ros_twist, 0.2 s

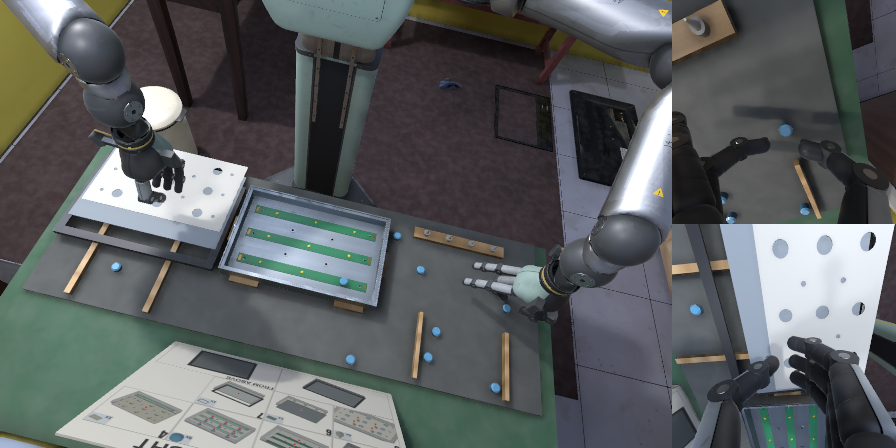R 450 -241 947, 1 0 -100, -100 0 -1, 10, tips 0 -15 145, 23 13 146, 0 13 146, -23 13 146. L 482 503 881, 0 1 -100, 42 91 1, 28, tips 0 24 129, 23 -102 129, 0 -22 131, -23 -103 129. Base. Camera 792 114 1608, -48 -1 -88, -21 97 11

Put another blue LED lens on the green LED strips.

right_twist: {linear: {x: 0.000, y: 0.000, z: 0.000}, angular: {x: 0.00, y: 0.00, z: 0.00}}
right_gripper: {position: 0.010}
right_thumb: {thumb_x: 0.000, thumb_y: 0.000, thumb_z: 0.000}
right_index: {index_x: 0.000, index_y: 0.000, index_z: 0.000}
right_middle: {middle_x: 0.000, middle_y: 0.000, middle_z: 0.000}
right_ring: {ring_x: 0.000, ring_y: 0.000, ring_z: 0.000}
left_twist: {linear: {x: 0.003, y: -0.002, z: -0.104}, angular: {x: 0.00, y: 0.00, z: 0.00}}
left_gripper: {position: 0.028}
left_thumb: {thumb_x: 0.000, thumb_y: 0.000, thumb_z: 0.000}
left_index: {index_x: 0.000, index_y: 0.000, index_z: 0.000}
left_middle: {middle_x: 0.000, middle_y: 0.000, middle_z: 0.000}
left_ring: {ring_x: 0.000, ring_y: 0.000, ring_z: 0.000}
cmd_vel: {linear: {x: 0.000, y: 0.000}, angular: {z: 0.00}}
